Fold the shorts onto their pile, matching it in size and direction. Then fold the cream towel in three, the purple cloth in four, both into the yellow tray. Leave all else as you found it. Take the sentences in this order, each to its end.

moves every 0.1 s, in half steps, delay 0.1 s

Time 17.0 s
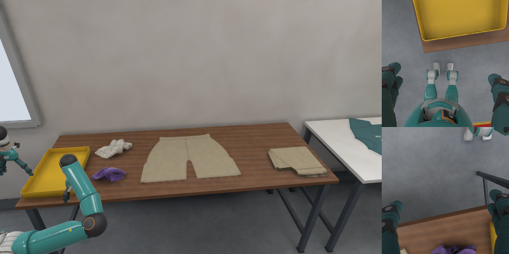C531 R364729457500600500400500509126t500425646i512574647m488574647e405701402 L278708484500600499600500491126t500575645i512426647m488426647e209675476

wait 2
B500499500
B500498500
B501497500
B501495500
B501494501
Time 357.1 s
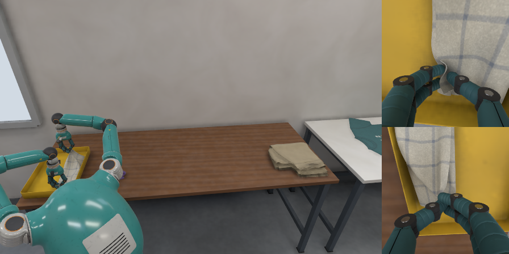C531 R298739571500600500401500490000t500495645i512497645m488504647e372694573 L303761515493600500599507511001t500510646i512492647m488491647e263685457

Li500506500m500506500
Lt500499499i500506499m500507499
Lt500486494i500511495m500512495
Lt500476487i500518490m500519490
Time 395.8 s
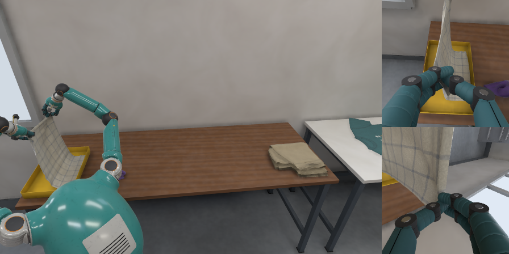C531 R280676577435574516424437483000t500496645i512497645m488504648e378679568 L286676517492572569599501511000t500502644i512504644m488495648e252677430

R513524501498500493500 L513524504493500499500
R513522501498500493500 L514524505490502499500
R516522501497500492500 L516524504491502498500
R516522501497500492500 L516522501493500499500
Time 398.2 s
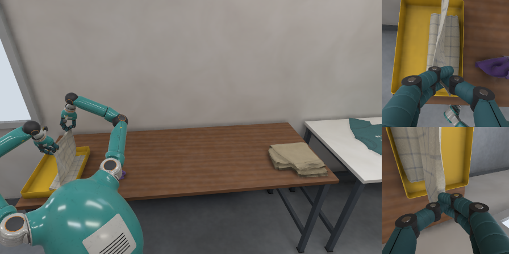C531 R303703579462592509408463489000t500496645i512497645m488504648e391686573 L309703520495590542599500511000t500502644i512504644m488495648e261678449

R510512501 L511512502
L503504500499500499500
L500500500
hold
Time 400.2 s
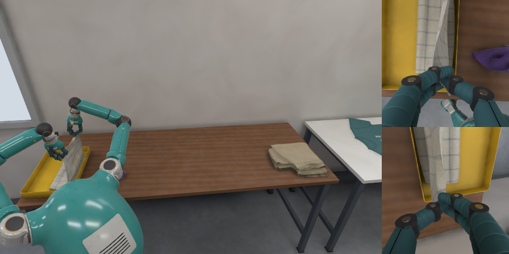C531 R311713580473596507404474489000t500496645i512497645m488504648e395689574 L317714521497596529599501510000t500501643i512504644m488496648e266681457

R511522502498500493500 L514522502493500499500
R510522501497500492500 L510520501491500498500
R503522500497500492500 L504520501491500498500
R497522500498500493500e493496499 L496524502493500499500t500480487
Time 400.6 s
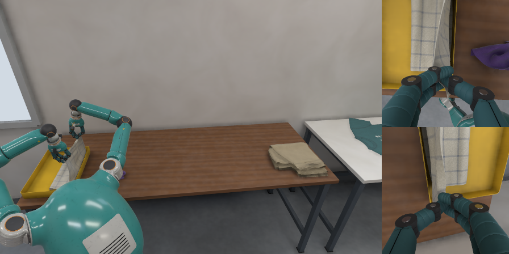C531 R314718580479598506403480489000t500496645i512497645m488504648e396691575 L320718521498597523599500510000t500500643i512504643m488496647e268683460

R492520500498500493500 L492522500493500499500
R486518498498500493500 L487522499493500499500e497504500
R483520498498500493500 L483520501493500499500t500481488e494506497
R480520498498500493500 L482518499493500499500
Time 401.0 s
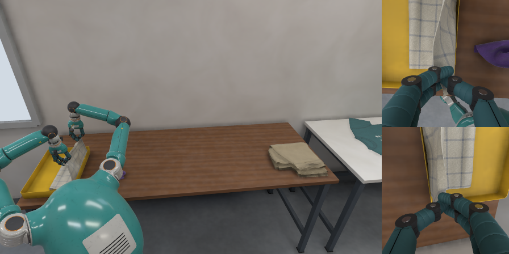C531 R313723580484599504402485489000t500496645i512497645m488504648e393690575 L319723521498598517599500510000t500499642i512504643m488496647e267685461

R482518499498500493500 L481518497493500499500
R483518498498500493500 L483518498494500497500
R483518498500500492500 L483518501494500497500
R483518498500500492500 L483518501494500497500
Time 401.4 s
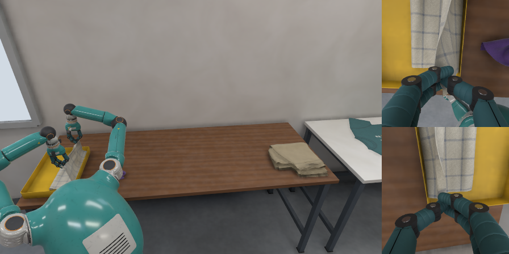C531 R309727580489599503401490490000t500496645i512497645m488504648e387691575 L315727521499599512599499510000t500499642i512504643m488496647e265688461

R483518498500500492500 L483518498494500497500
R483518498500500492500 L483518498494500497500
R480518498498500493500 L483516498494500497500
R482518499498500493500 L482516499494500497500
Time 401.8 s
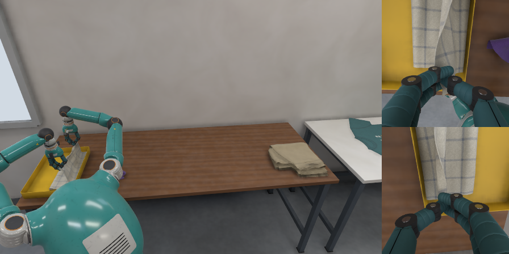C531 R305731579496600502401496490000t500496645i512497645m488504648e380692574 L311731521502600508599498510000t500499642i512504643m488496647e263691461

R484518499500500492500 L482518499494500497500
R483518498501500493500 L483518498494500497500
R481518497500500494500 L483518498496502496500
R483518498500500494500 L483518498498500496500
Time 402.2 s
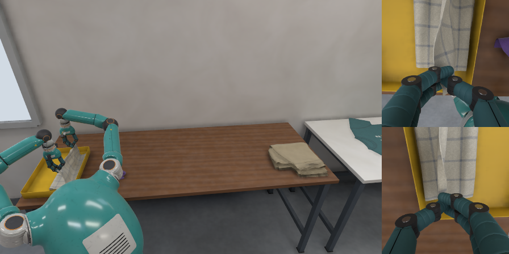C531 R301735579502600502401502490000t500496645i512497645m488504648e374693573 L307735520504600504599496511000t500499642i512504643m488496647e262694460

R483516498500500494500 L483518498498500496500
R483516498500500494500 L483518498498500496500
R483518498500500494500 L483518498498500496500
R483518498500500494500 L484516499
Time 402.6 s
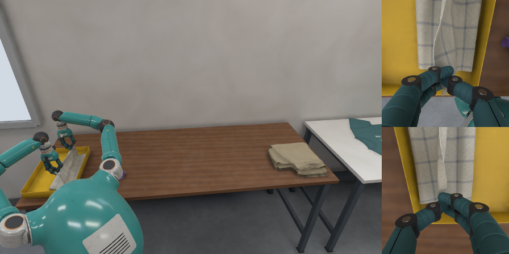C531 R298738579506600501401506490000t500496645i512497645m488504648e368695572 L304739520507600502599493510000t500499642i512504643m488496647e259697458

R490510499 L490510499499500499500
R497504500
hold
R500500500
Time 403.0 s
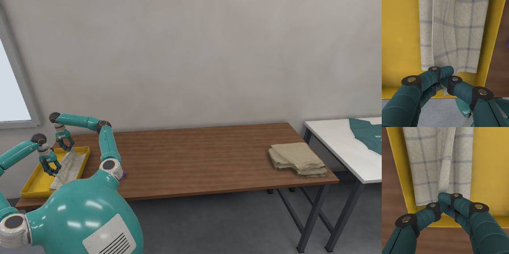C531 R295741578509600501401509490000t500496645i512497645m488504648e364696571 L301741520508600501599492511000t500499642i512504643m488496647e258699457

hold
hold
R493506499500500497500 L493506499500500497500
R486514498 L486514501
R481518497501500496500 L482518499501500496500
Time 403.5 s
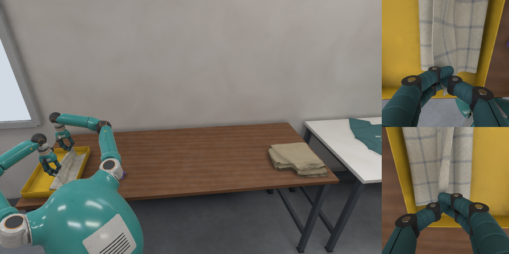C531 R295741578509600501401509490000t500496645i512497645m488504648e363696571 L301741519509600501599491511000t500499642i512504643m488496647e257699457

R483518498501500496500 L483518498
R484516499 L483516498500500497500
R486516498500500497500 L486516498500502497500
R484518496500500497500 L486518498501502496500
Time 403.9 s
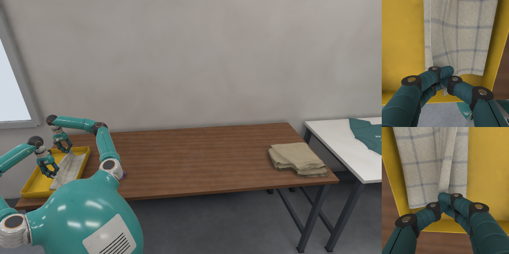C531 R291745578512599502401512490000t500496645i512497645m488504648e358698569 L297745519511599501599488511000t500499642i512504643m488496647e255703455

R483520498500500497500 L484518499501500496500
R484518499501500496500 L484518499
R486518498501500496500 L484518499500500497500
R486518498501500496500 L484518496501500496500
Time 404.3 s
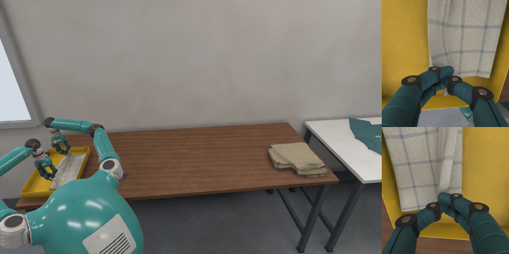C531 R288749578514599502402514490000t500496645i512497645m488504648e354700567 L294749519514599502598486510000t500499642i512504643m488496647e253706453

R484518499501500496500 L484518496501500496500
R486520498501500496500e477504487 L486518498501500496500
R487520499500500497500e481502488 L486518501501500496500
R487520499500500497500 L487520499500500497500
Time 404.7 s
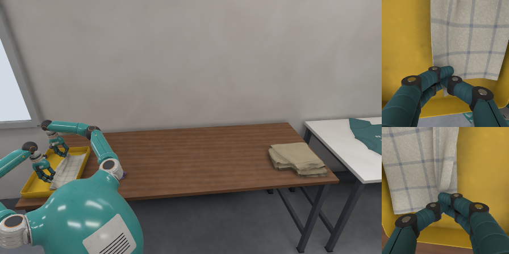C531 R285753577518598502402518490000t500496645i512497645m488504648e349702565 L291753519517598502598482510000t500499642i512504643m488496647e250709450

R489520498500500497500 L490522499500500497500
R491522498500500497500 L492522500500500497500
R494520500500500497500 L493522499500500497500
R494514500 L496512499
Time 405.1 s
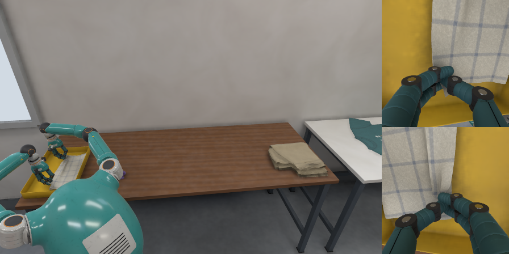C531 R282758577520598502403520490000t500496645i512497645m488504648e345704563 L289758519520598502598480510000t500499642i512504643m488496647e249712449

hold
R500500500 L500500500
hold
Rt500524485 Li500513493
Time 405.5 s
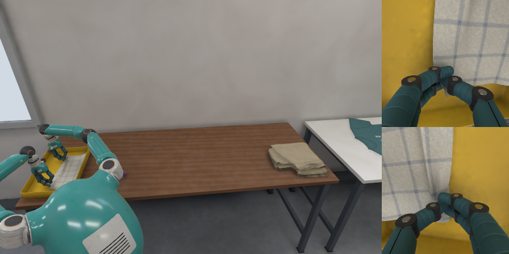C531 R282759577521598502403521490000t500496645i512497645m488504648e343705562 L288759518520598502597479510000t500499642i512504643m488496647e249713448

R497500500t500515490i500493495m500485491 L497500500t500490493i500505496m500513492
R496500499500500503500t500495498i500512500m500505497 L496500499500500503500t500510501i500486502m500494498
R494498497500500506500t500484501i500526502m500517499 L493500499500500506500t500521503i500475503m500482499
R494498500500500506500t500476502m500520499 L493500499499500507500t500529504m500479499
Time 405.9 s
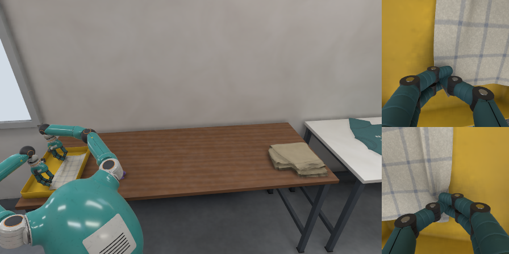C531 R281759577520598502403520490000t500496643i512500644m488505647e344705562 L288759518520598502598480510000t500499641i512501643m488496647e249713448

R494500500499500504500t500479502i500519502m500519500 L494500497t500531505i500481504m500479500
R494500500497500506500t500490500m500510500 L496498499499500504500t500513501i500488501m500490500
R494500500499500507500m500504501 L493498499500500506500t500503500
R494498500500500506500 L494498500500500506500t500498500m500501500
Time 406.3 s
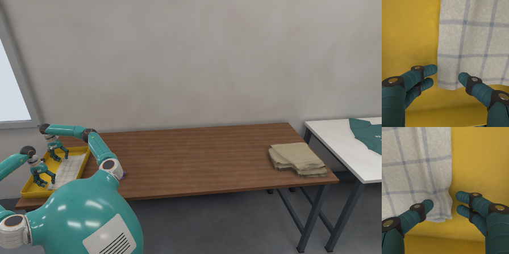C531 R280759577516599501402516490036t500473645i512524647m488526646e345705563 L286759518516599502598484510037t500530646i512479646m488473646e249712449

R493500499500500506500 L494500497499500504500t500498500
R493500499500500506500 L494500497499500504500
R494500500499500504500 L493500499500500506500
R494498500499500504500 L494500500499500507500
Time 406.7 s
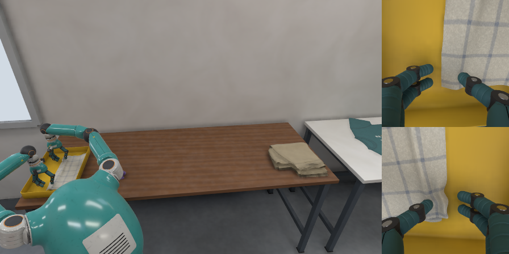C531 R278759577511599502401511490037t500473645i512526647m488527647e346705564 L285759518512599501599488510037t500527645i512474647m488474646e249711449

R496500499500500506500 L494500500
R496500499500500506500 L496500499499500504500
L496500499
hold
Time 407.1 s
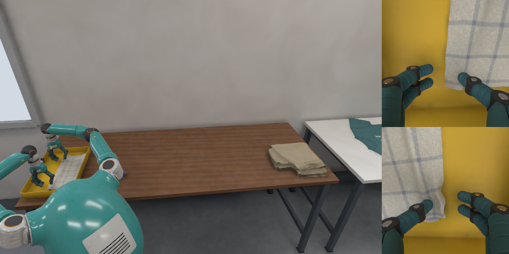C531 R277759577508600501401508490037t500473645i512526647m488527647e347705564 L283759518508600501599492510036t500527645i512474647m488474646e249710449

hold
hold
R496468502499500501500 L499468499500500503500
R493436502497500503500 L497436497
